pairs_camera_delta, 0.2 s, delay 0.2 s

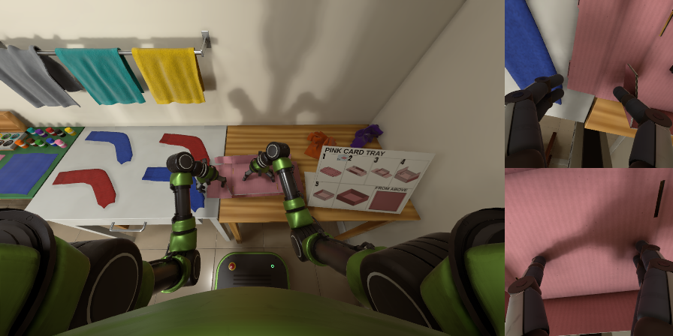R 33 54 860, 1 53 85, 100 -2 0, 126, tips 0 -75 145, 12 74 146, -12 74 147. L -186 90 794, 0 54 84, 98 -18 12, 73, tips 0 45 145, 12 -44 147, -12 -45 147. Base. Head 0 57. Camera 770, 0 -54 -84

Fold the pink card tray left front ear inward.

R: position x=+2 y=+6 z=+8 rotation rx=-0.3 ry=+1.2 rz=-0.2 grip=-10 thumb thumb_x=+0 thumb_y=+9 thumb_z=+3 index index_x=+0 index_y=-3 index_z=+2 middle middle_x=+0 middle_y=-5 middle_z=+1 | L: position x=+42 y=-13 z=+12 rotation rx=+0.1 ry=+0.1 rz=-0.1 grip=+1 thumb thumb_x=+0 thumb_y=+0 thumb_z=+1 index index_x=+0 index_y=+0 index_z=+0 middle middle_x=+0 middle_y=+0 middle_z=+0 | base forward=+0 left=+0 turn_left=+0.0
